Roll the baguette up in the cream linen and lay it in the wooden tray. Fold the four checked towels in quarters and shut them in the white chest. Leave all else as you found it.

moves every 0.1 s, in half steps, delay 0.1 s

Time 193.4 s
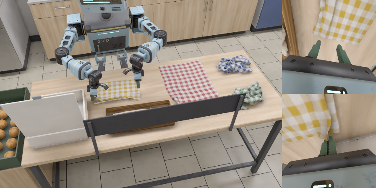C545 R401838578475597496516500401002e352776627 L480822596500600500490500599050e524769661

R509502476498500500500
R509508474
R509510474
R509508480
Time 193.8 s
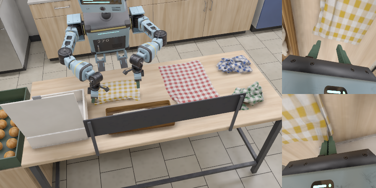C545 R403839574475597496516500401002e357777626 L480822596500600500490500599050e524769661

R507506486
hold
hold
hold
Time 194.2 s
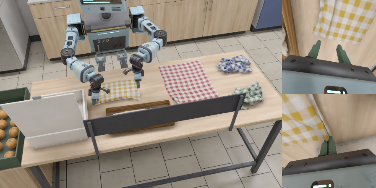C545 R404840571475597496516500401002e362778626 L480822596500600500490500599050e524769661

hold
R500500498500500500511
R500500496500500500524
R500502494
R502500494 L500500500500498500500
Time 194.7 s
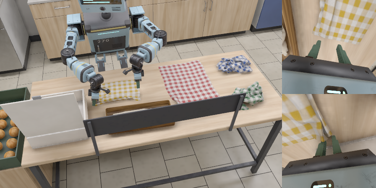C545 R404840570475597496516500401025e362778626 L480822596500600500490500599050e524769661

R502496498 L498500504500490500500
R502490500 L495500510500482500500e504492502
R502482500 L491498518500478500500
R502476500 L489496523500476500500
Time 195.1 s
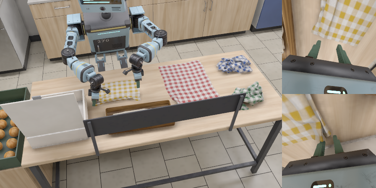C545 R405839570475597496516500401026e363777626 L480822597500600500483500598050e524769661

R502472502 L486498529500476500500
R504470502 L484498531500478500500
R506470500 L482498531500478500500
R506472500 L480496531502478500500
